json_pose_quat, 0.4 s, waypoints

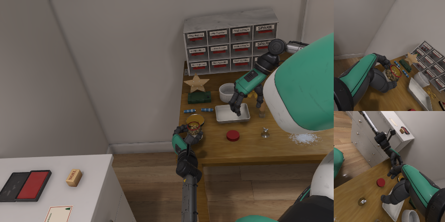R 488 -298 133, 0 1 -100, 39 92 1, 63, tips 15 8 124, 24 86 125, 6 85 125, -10 41 65, -22 40 58. L 620 -148 48, 26 -93 -26, -96 -27 -1, 47, tips 16 -16 124, 24 -78 125, 7 -78 125, -10 -43 56, -22 -42 51. Camera 15 324 771, 66 -42 -62, -63 -76 -16
{"right": {"position": [0.488, -0.298, 0.133], "rotation": [0.001, 0.201, 0.980, 0.003], "gripper": 0.063, "thumb": [0.015, 0.008, 0.124], "index": [0.024, 0.086, 0.125], "middle": [0.006, 0.085, 0.125], "ring": [-0.010, 0.041, 0.065], "little": [-0.022, 0.040, 0.058]}, "left": {"position": [0.620, -0.148, 0.048], "rotation": [0.364, 0.631, -0.484, 0.486], "gripper": 0.047, "thumb": [0.016, -0.016, 0.124], "index": [0.024, -0.078, 0.125], "middle": [0.007, -0.078, 0.125], "ring": [-0.010, -0.043, 0.056], "little": [-0.022, -0.042, 0.051]}}

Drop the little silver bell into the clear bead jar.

{"right": {"position": [0.450, -0.343, 0.099], "rotation": [-0.003, 0.213, 0.977, 0.002], "middle": [0.005, 0.086, 0.126], "ring": [-0.010, 0.041, 0.066], "little": [-0.021, 0.040, 0.059]}, "left": {"position": [0.620, -0.148, 0.047], "gripper": 0.031, "thumb": [0.019, -0.063, 0.106], "index": [0.022, -0.054, 0.120], "middle": [0.005, -0.056, 0.118], "little": [-0.021, -0.041, 0.052]}}
